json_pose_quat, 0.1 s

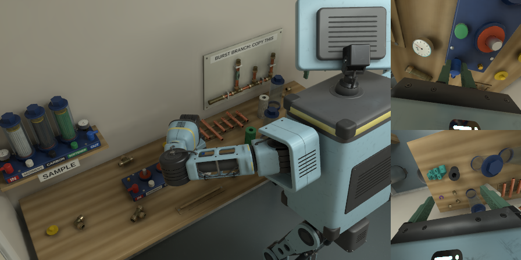R 401 -331 274, 0 1 -100, 0 100 1, 110. L 425 304 62, 1 -15 -99, 100 4 0, 24. Base. Camera -504 877 1190, 64 -39 -67, -54 -84 -2
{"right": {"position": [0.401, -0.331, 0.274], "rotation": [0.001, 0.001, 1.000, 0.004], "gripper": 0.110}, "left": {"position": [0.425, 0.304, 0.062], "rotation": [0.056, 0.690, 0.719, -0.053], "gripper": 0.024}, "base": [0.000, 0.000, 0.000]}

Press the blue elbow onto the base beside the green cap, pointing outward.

{"right": {"position": [0.402, -0.331, 0.272], "rotation": [0.000, 0.001, 1.000, 0.004]}, "left": {"position": [0.426, 0.302, 0.053], "rotation": [0.058, 0.691, 0.719, -0.055], "gripper": 0.000}}
